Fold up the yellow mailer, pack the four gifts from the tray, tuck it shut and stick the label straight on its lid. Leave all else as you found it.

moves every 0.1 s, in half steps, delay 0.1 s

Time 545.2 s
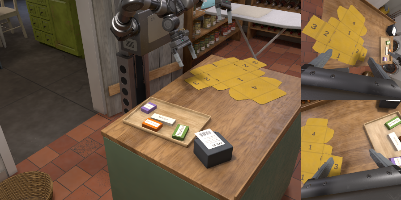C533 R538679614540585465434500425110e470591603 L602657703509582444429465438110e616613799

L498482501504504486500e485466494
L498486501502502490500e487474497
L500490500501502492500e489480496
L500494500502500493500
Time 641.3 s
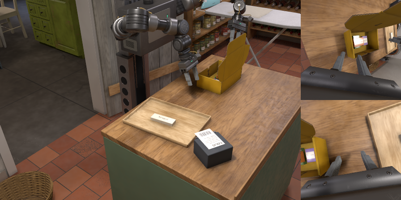C533 R539703597528594479440500420060e466615587 L614686685480582446418456464036e623623786

R413510421501494502500
R414510420498494501500
R416510422498494501500
R416510422500494500500
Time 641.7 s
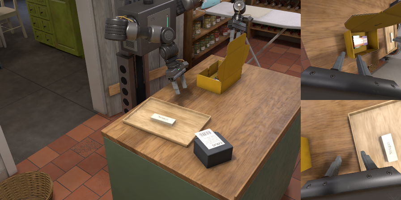C533 R522705581529594481443500418060e443623582 L614686685480582446418456464036e623623786

R414510420500494500500
R414510420500494500500
R414510423500492500500
R419510426
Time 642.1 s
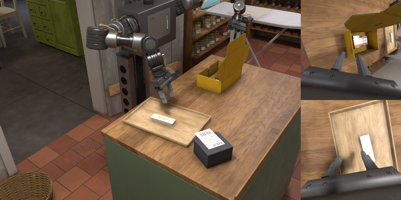C533 R505707565530594483447501415060e423632583 L614686685480582446418456464036e623623786

R448506452498496501500
R479502481
hold
hold
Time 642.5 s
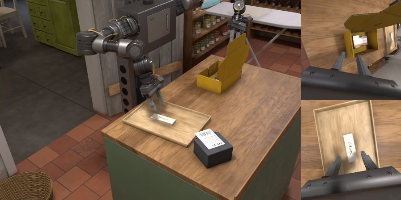C533 R495708557530594483449500414060e417635585 L614686685480582446418457464036e623623786

hold
hold
R501498502
hold
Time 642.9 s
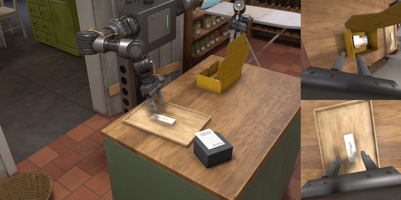C533 R496708557530594483449500414060e417635585 L614686685480582446418457464036e623623786

hold
hold
hold
hold
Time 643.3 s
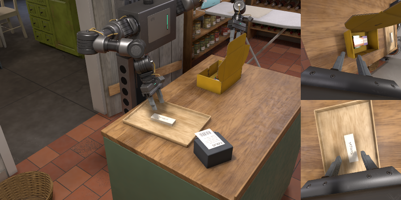C533 R496708557530594483449500414060e417634585 L614686685480582446418457464036e623623786

R506528495
R514556491500502500500e517528489
R517570489
R518568488
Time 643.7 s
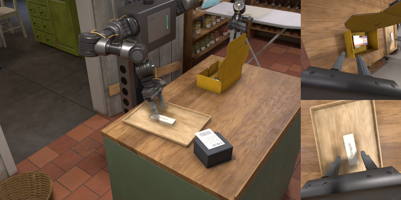C533 R498717556529594483449500414060e420639583 L614686685480582446418457464036e623623786

R517556489
R512540493
R507520496499502498500
hold
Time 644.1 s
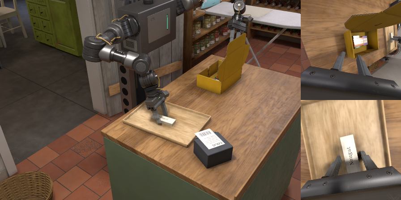C533 R501726554529594482448500414060e424642581 L614686685480582446418457464036e623623786

hold
hold
R498500501500500500496
hold
R500500500
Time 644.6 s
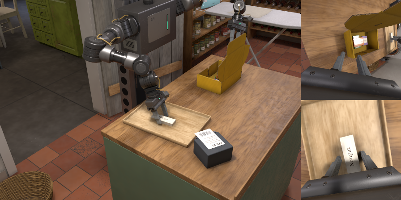C533 R501726554530594482448500415057e424642581 L614686685480582446418457464036e623623786

R500500500500500500496
hold
R500500500500500500496
hold
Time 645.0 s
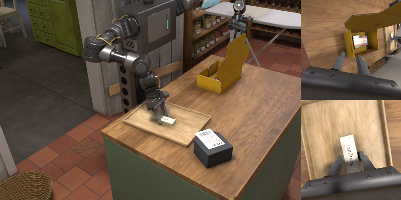C533 R501726554530594482448500415048e424642581 L614686685480582446418457464036e623623786

R500498500500500500496
hold
R500500500500500500496
hold
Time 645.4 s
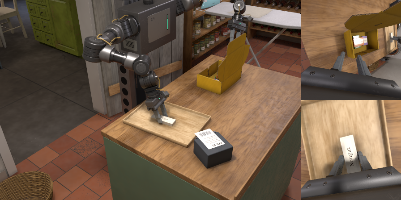C533 R501726554530594482448500415040e424642581 L614686685480582446418457464036e623623786

R500500500500500500496
hold
hold
R500492500
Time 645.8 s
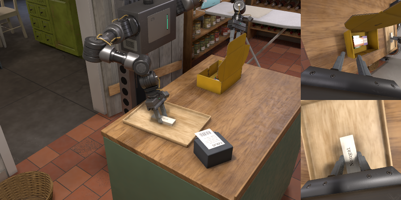C533 R501726554529594482448500415039e424642581 L614686685480582446418457464036e623623786

R500478500500500500496
R500452500
R501420502
R498420501
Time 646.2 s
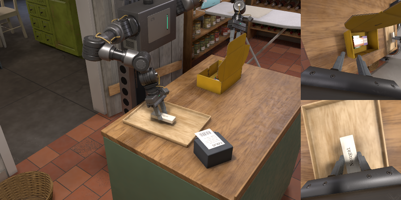C533 R501717554530594482448500415039e423639582 L614686685480582446418457464036e623623786

R500454503
R500488500
hold
hold
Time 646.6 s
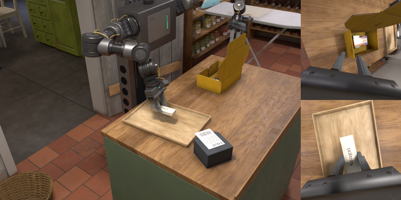C533 R501712554529594482448500415039e423637582 L614686685480582446418457464036e623623786

R529486533500502500500
R559472566500504500500e549468494
R578466583500506500500e572458493
R580470582500506500500e579458495
